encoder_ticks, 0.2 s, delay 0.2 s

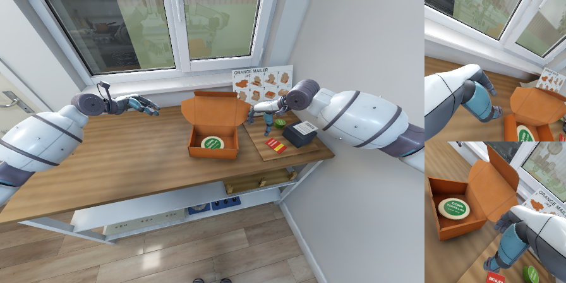R joints 77 59 -63 109 67 -59 13, 704 -231 141, 0 -1 -100, 83 56 -1, 87, tips 21 4 154, 30 111 155, 6 111 154. L joints 49 58 -27 102 83 -47 57, 753 280 206, 8 -85 -52, -96 -20 18, 18, tips 21 -31 153, 23 -85 155, 8 -54 93. Torso joints 512. Base. Head 0 48. Camera 172 0 622, 67 0 -74, 0 -100 0
2929,2718,1333,3289,2814,1375,2199,87,21,4,154,30,111,155,6,111,154,2608,2707,1737,3206,2995,1517,2696,18,21,-31,153,23,-85,155,8,-54,93,512,0,0,2048,2048,2595

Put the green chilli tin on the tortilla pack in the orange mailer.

2919,2717,1346,3252,2693,1342,2391,81,21,5,153,30,111,155,6,110,154,2609,2707,1736,3206,2995,1516,2696,18,21,-30,153,22,-85,155,9,-54,93,512,0,0,2048,2048,2595
